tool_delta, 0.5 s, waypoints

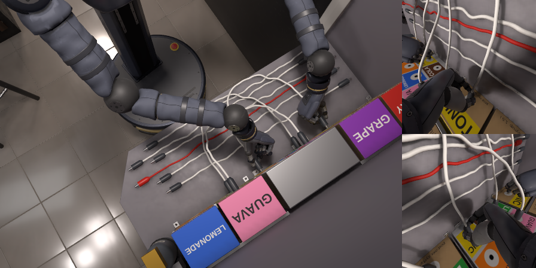R 177 1068 125, 9 62 -78, 73 50 47, 4, tips 14 33 124, 15 60 125, 6 45 63, -10 43 56, -22 42 51. L 391 1068 265, 68 62 -40, 73 -50 47, 4, tips 14 -33 124, 16 -59 125, 7 -45 62, -10 -43 56, -22 -42 51. Camera 1117, 0 98 20, 100 0 0

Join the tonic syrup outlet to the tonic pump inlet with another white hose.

R494499508500500500496t502525490i505475490m500500500r500500500l501499500 L492500506500499500496t502474490i505525489m500500500r500500500l500500500
